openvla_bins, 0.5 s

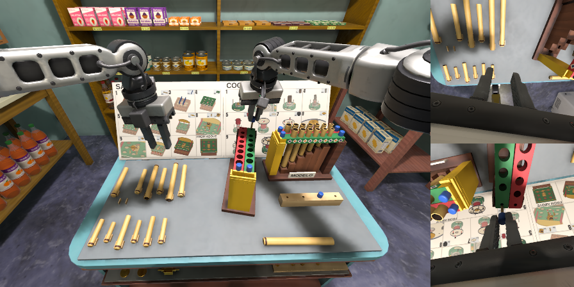R 125 -87 600, -1 59 81, -100 6 -5, 13. L -144 0 481, 12 78 61, 98 1 -21, 32. Base. Head 0 39. Camera 552, 0 -78 -63

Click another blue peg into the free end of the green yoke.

128 132 132 129 128 128 0 128 128 128 128 128 128 74 128 128 128 128 128
